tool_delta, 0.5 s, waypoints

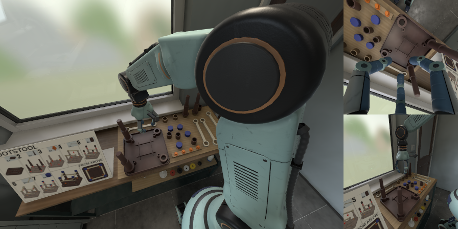R -126 469 345, 1 100 -1, -95 1 -32, 45, tips 0 -30 147, 27 15 146, -26 15 147. Base. Camera 743, 0 75 66, 100 0 0

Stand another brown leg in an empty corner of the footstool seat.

R401339505501500520499t500500500i500500500m500500500 B500500500
